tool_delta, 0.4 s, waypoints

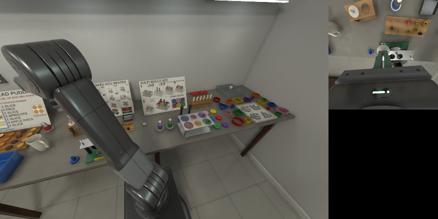R -500 423 458, 0 100 0, 91 0 41, 4. Base. Camera 685, 0 65 76, 100 0 0

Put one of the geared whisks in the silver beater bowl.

R413539507500500514496 B500500500
